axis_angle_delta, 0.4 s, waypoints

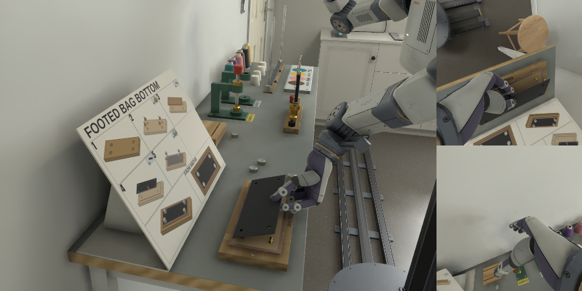R 544 -362 459, 49 66 -57, 75 -65 -11, 96, tips 15 -12 123, 21 106 124, 4 106 125, -13 107 122, -28 104 102. L 485 338 57, 92 28 -28, 33 -15 93, 0, tips 16 -39 124, 24 -54 126, 7 -52 125, -10 -43 56, -22 -42 51. Base. Camera 576 1036 515, 5 -90 -43, -100 -6 2

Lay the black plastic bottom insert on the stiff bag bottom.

right position: 0.0 0.0 0.0; rotation: 0.12 -0.18 0.98 0.1
left position: -0.1 0.1 -0.4; gripper: 0.0; thumb: 0.1 -1.2 -0.4; index: -0.1 0.5 -0.2; middle: -0.1 0.6 -0.3; ring: 0.0 0.0 0.0; little: 0.1 0.1 0.1
base: 0.0 0.0 0.0
